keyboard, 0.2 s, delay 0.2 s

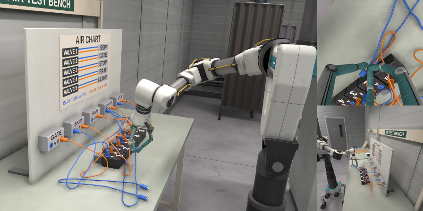R -62 525 1190, -13 95 28, -99 -13 -2, 0, tips 0 -11 199, 1 1 199, -5 4 197. Base. Camera 607, 2 26 97, 100 -7 0

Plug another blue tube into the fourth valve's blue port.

> d1 r20 w8 k4 e5 j4
